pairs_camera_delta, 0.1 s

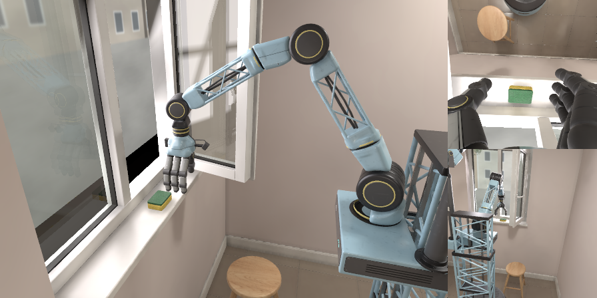R -152 106 1235, 0 91 41, -27 40 -88, 125, tips 0 -75 176, 30 73 178, 0 73 178, -30 73 178. Camera 1773, 0 -91 -41

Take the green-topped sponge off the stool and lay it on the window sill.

done
